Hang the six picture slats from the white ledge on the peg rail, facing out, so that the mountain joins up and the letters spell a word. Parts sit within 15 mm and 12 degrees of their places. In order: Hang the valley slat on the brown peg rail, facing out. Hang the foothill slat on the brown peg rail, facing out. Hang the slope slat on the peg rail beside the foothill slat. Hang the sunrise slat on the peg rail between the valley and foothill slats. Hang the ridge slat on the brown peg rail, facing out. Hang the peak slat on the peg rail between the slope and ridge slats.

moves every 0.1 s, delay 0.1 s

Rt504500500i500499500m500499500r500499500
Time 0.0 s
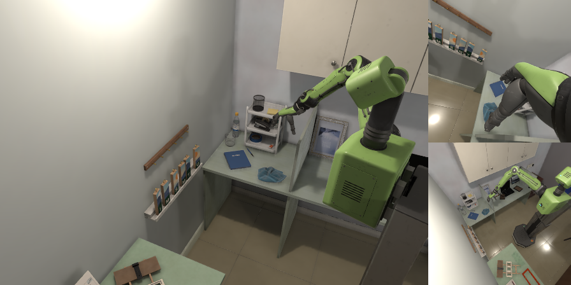C535 R590724609500600500424500565096t515488623i521606624m504606625r487607622e643624556

Rt510513501m500485500r500490501
Rt508523503i500498501m500485501r499482503
Rt505524502i500495501m500486500r497481502
Rt502520500r497482501
Ri500497500r499482499
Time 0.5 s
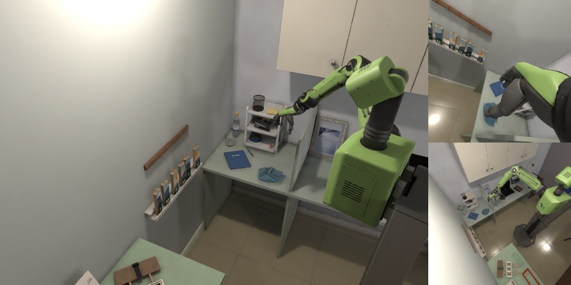C535 R590724609500600500424500565071t524510626i521601625m504591626r485588624e643624556

Ri500496500r501482498
Ri500495500r502483497
Ri500494501r502483495
Ri500494500r502484494
Ri500495500r502485493
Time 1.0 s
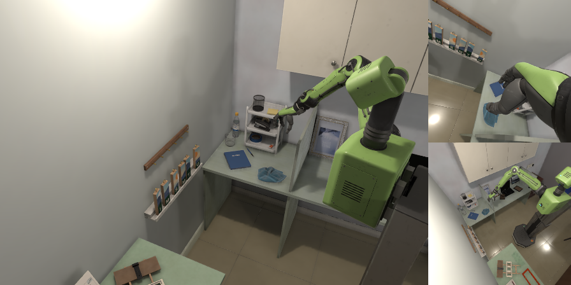C535 R590724609500600500424500565058t525519625i521594626m504589625r487561620e643624556

Rr502485492
Rr502486491
Rr502487490
R498498497500499500500r502488489
R495495493499497501500r502489489
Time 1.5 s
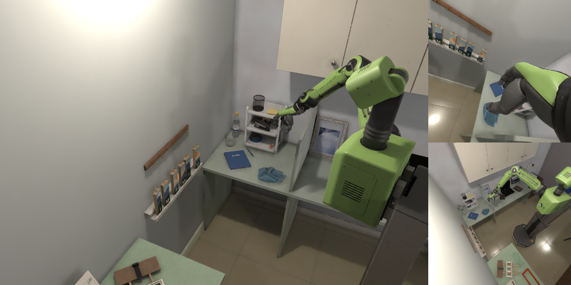C535 R590724609500600500423500564056t525519625i521590626m504589625r490537604e643624556

R489489486499493502500r501490488
R484482478498489502500r501491487
R479476470498485503500r501493488
R476471464499482503500r501496490
R476468461500480503500r500499492
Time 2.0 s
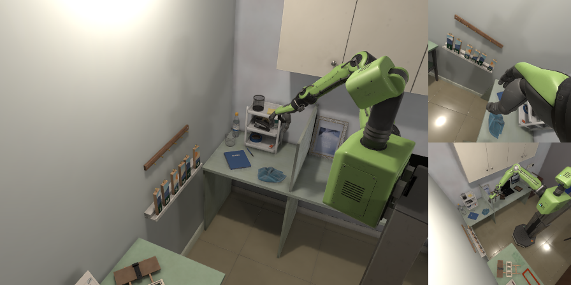C535 R582715598496600497413498549056t525519625i521590626m504589625r492524587e645619554

R478466460501479503500r500500494
R481465459502479504500r500501495
R483465459503479504500r500501495
R486464459504479503500r500501495
R488463460505480503500r500502495
